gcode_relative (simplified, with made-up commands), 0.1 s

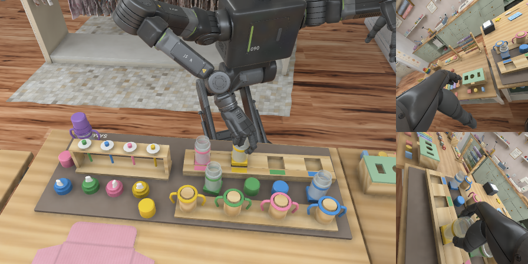R 429 -227 123, 1 0 -100, 91 42 1, 44, tips 15 17 124, 23 76 125, 6 77 125, -10 43 55, -22 42 51. L 374 244 351, 0 0 -100, -100 0 0, 96, tips 15 12 123, 21 -106 124, 4 -106 125, -13 -107 122, -28 -104 102. Base. Camera 1028 -556 855, -67 20 -71, 30 95 -1

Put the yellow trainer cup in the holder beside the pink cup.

T1 G91 G1 X0.9 Y-0.1 Z-3.0 A0.0 B0.0 C0.0 S29.2
